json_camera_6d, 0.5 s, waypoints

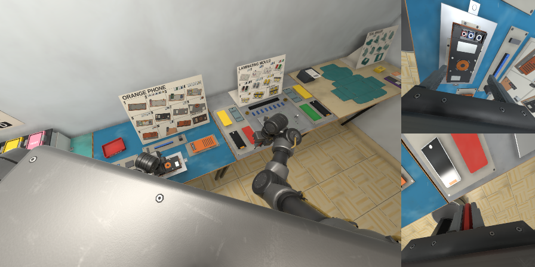R 328 64 777, 0 51 86, 99 -9 5, 16. L -213 169 777, 5 22 97, -40 -89 22, 94. Base. Camera 841, 0 -51 -86
{"right": {"position": [0.328, 0.064, 0.777], "rotation": [-0.107, -0.855, 0.508, 0.994, -0.092, 0.054], "gripper": 0.016}, "left": {"position": [-0.213, 0.169, 0.777], "rotation": [-0.917, 0.396, -0.043, -0.396, -0.891, 0.222], "gripper": 0.094}, "base": [0.000, 0.000, 0.000]}

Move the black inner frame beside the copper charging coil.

{"right": {"position": [0.328, 0.064, 0.778], "rotation": [-0.107, -0.854, 0.509, 0.994, -0.092, 0.054], "gripper": 0.000}, "left": {"position": [-0.213, 0.183, 0.795], "rotation": [-0.920, 0.338, -0.198, -0.391, -0.790, 0.472], "gripper": 0.094}, "base": [0.000, 0.000, 0.000]}
